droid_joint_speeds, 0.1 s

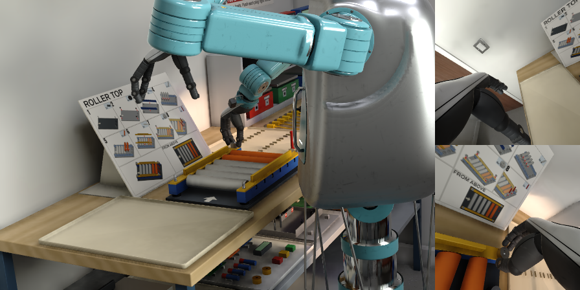R joints 46 89 -78 115 28 -58 102, 371 -510 69, 0 0 -100, 69 -72 0, 27, tips 15 25 124, 21 68 125, 4 67 124. L joints 110 33 -85 129 71 -95 93, 412 89 336, 0 0 -100, -100 0 0, 96, tips 15 12 123, 21 -106 124, 4 -106 125. Torso joints 363. Base. Camera 53 1547 623, 17 -95 -26, -98 -16 -8

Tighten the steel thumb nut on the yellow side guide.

[-0.16, 0.22, 0.03, -0.26, 0.18, 1.29, -1.39, 0.70, 0.000, 0.000, 0.000, 0.000, 0.000, 0.000, 0.000, 0.000, 0.000, 0.00, 0.00, 0.00, 0.00, 0.00, 0.00, 0.00, 0.00, 0.000, 0.000, 0.000, 0.000, 0.000, 0.000, 0.000, 0.000, 0.000, 0.000, 0.000, 0.000, 0.00]
